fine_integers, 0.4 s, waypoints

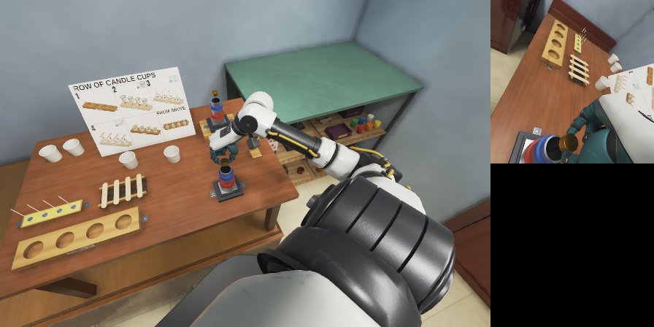R 402 -315 178, -1 0 -100, 67 74 -1, 8, tips 11 30 123, 16 63 125, 6 44 70, -10 40 61, -21 39 55. Base. Head -45 52. Camera 45 -58 721, 44 -43 -79, -70 -71 0
40155,-31458,17831,-11222,-29227,40,801,1134,3050,12331,1632,6317,12488,641,4385,6974,-971,4000,6121,-2068,3939,5525,0,0,0,-7802,9037

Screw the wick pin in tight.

40194,-31500,17885,-21337,-23013,18,0,2001,4833,11751,1867,4381,11791,645,4386,6585,-971,4050,5829,-2060,3969,5252,-1,-3,0,-7801,9037
